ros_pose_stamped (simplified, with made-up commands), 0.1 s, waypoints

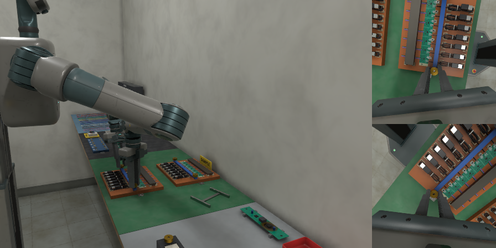R 399 -75 46, 0 -1 -100, 80 60 -1, 23. L 391 166 48, 6 -19 -98, -95 -32 0, 23. Base. Camera 153 -1203 565, 38 90 -22, 92 -39 1
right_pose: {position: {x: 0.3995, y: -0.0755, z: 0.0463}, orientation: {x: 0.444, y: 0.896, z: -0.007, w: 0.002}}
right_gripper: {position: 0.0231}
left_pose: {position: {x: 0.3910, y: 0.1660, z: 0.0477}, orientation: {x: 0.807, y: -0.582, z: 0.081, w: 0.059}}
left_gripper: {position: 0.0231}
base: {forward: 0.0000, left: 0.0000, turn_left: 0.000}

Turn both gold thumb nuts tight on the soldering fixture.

right_pose: {position: {x: 0.3990, y: -0.0741, z: 0.0463}, orientation: {x: 0.738, y: 0.675, z: -0.001, w: 0.001}}
right_gripper: {position: 0.0001}
left_pose: {position: {x: 0.3878, y: 0.1636, z: 0.0477}, orientation: {x: 0.542, y: -0.834, z: 0.056, w: 0.089}}
left_gripper: {position: 0.0001}
base: {forward: 0.0006, left: 0.0000, turn_left: 0.000}
